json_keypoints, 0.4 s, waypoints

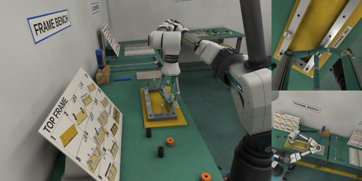R 385 -126 38, 5 5 -100, -99 -15 -5, 4, tips 0 -4 198, 10 6 199, -9 4 199. Base. Camera 447 649 510, 11 -88 -46, -99 -8 -7
{"arm": {"points": [379.6, -131.8, 157.4, 397.0, -123.7, 38.3, 373.1, -127.3, 37.0], "thumb": [0.0, -4.4, 198.0], "index": [9.7, 6.3, 198.9], "middle": [-8.5, 4.0, 199.4]}, "base": [0.0, 0.0, 0.000]}

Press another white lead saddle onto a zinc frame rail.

{"arm": {"points": [379.6, -131.9, 156.0, 394.9, -124.2, 36.8, 375.2, -127.1, 35.7], "thumb": [0.0, -0.7, 197.4], "index": [2.3, 1.5, 196.0], "middle": [-0.1, -0.5, 196.2]}, "base": [-0.1, 0.1, 0.000]}
